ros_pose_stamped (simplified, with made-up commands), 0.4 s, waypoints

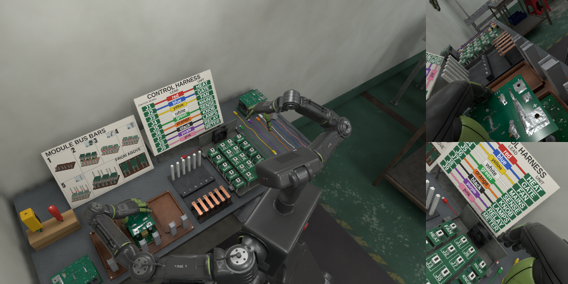R 311 -381 298, 1 0 -100, 100 -1 1, 96, tips 15 -12 123, 21 106 124, 4 106 125, -13 107 122, -28 104 102. L 521 234 85, -10 -17 -98, 35 92 -19, 96, tips 15 9 123, 20 -110 122, 4 -104 126, -13 -107 122, -28 -105 101. Base. Camera -27 558 1339, 33 -54 -78, -82 -57 5
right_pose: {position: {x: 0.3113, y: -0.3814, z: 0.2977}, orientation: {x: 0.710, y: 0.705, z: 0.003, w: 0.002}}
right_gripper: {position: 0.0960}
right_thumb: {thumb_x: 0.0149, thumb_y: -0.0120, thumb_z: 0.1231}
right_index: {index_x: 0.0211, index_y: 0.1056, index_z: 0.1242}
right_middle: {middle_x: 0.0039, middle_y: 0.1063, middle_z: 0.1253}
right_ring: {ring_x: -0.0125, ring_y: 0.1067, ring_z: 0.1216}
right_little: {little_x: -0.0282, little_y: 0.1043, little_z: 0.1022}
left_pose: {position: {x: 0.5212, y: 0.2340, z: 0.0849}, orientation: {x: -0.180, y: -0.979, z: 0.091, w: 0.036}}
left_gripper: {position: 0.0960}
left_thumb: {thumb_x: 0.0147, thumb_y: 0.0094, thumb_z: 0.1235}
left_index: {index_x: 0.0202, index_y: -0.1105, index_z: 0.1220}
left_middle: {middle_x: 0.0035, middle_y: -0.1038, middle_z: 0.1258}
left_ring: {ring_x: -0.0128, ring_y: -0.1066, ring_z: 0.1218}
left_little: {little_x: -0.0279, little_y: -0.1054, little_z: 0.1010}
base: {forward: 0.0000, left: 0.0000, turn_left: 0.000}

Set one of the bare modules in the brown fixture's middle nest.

right_pose: {position: {x: 0.3115, y: -0.3813, z: 0.2978}, orientation: {x: 0.709, y: 0.705, z: 0.003, w: 0.002}}
left_pose: {position: {x: 0.5217, y: 0.2341, z: 0.0821}, orientation: {x: -0.179, y: -0.979, z: 0.090, w: 0.035}}
left_thumb: {thumb_x: 0.0149, thumb_y: 0.0129, thumb_z: 0.1227}
left_index: {index_x: 0.0204, index_y: -0.1137, index_z: 0.1197}
left_middle: {middle_x: 0.0036, middle_y: -0.1072, middle_z: 0.1249}
left_ring: {ring_x: -0.0129, ring_y: -0.1102, ring_z: 0.1203}
left_little: {little_x: -0.0279, little_y: -0.1089, little_z: 0.0990}
base: {forward: -0.0002, left: 0.0000, turn_left: 0.000}
